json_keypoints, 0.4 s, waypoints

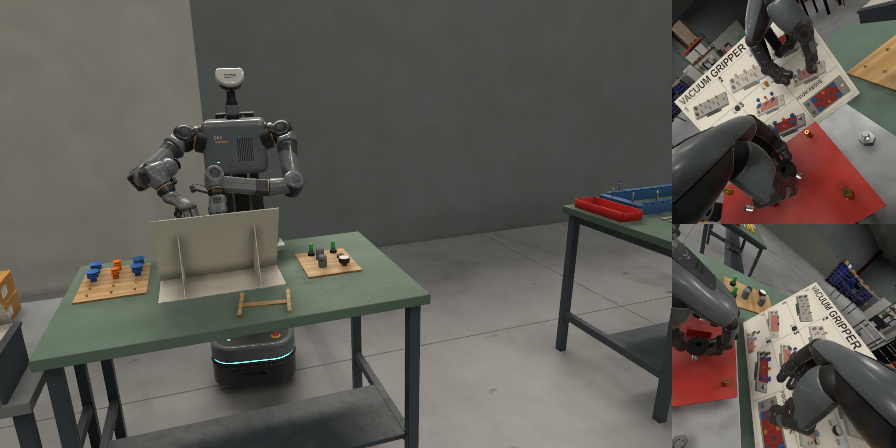R 653 -152 181, 1 1 -100, 51 86 1, 31, tips 17 23 123, 26 71 125, 6 71 124, -13 40 67. L 536 -67 126, 0 0 -100, -98 -17 0, 22, tips 17 -28 123, 25 -65 124, 6 -66 124, -14 -43 56. Base. Camera 2417 166 692, -95 12 -29, 13 99 -4
{"right": {"points": [651.4, -152.6, 301.4, 639.8, -174.1, 181.1, 665.9, -129.9, 181.6], "thumb": [16.5, 22.8, 123.3], "index": [25.7, 70.6, 124.6], "middle": [5.6, 70.6, 124.4], "ring": [-13.1, 40.3, 66.7]}, "left": {"points": [535.7, -66.5, 245.8, 515.9, -70.5, 125.8, 556.8, -63.2, 125.9], "thumb": [16.8, -27.7, 123.1], "index": [25.2, -65.2, 123.7], "middle": [5.6, -66.2, 124.5], "ring": [-13.6, -43.2, 56.2]}, "base": [0.0, 0.0, 0.000]}

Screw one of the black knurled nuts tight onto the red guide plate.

{"right": {"points": [651.4, -152.8, 301.3, 639.8, -174.2, 181.0, 665.8, -130.1, 181.6], "thumb": [16.6, 23.5, 123.2], "index": [25.6, 70.3, 124.6], "middle": [5.6, 70.7, 124.4], "ring": [-13.1, 39.9, 66.6]}, "left": {"points": [535.6, -70.6, 244.2, 523.3, -73.2, 124.2, 549.0, -68.6, 124.3], "thumb": [17.0, -35.3, 121.1], "index": [25.2, -63.0, 123.0], "middle": [5.6, -61.2, 122.5], "ring": [-13.4, -43.3, 56.2]}}
